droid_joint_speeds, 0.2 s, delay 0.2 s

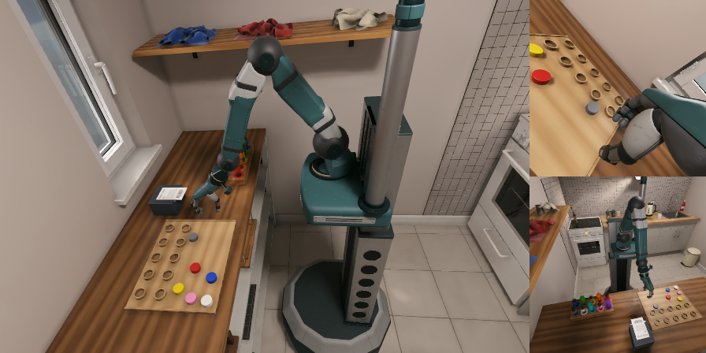R joints -9 26 134 -17 0, 503 85 109, 0 -1 -100, 99 16 0, 45, tips 15 17 125, 21 76 126, 4 77 126. Torso joints 727. Base. Camera 118 817 870, 16 -76 -62, -99 -13 -10

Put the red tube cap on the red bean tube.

[-0.46, 0.27, -0.35, 0.07, 0.01, 0.54, 0.000, 0.000, 0.000, 0.000, 0.000, 0.000, 0.000, 0.000, 0.000, 0.000, 0.000, 0.000, 0.00]
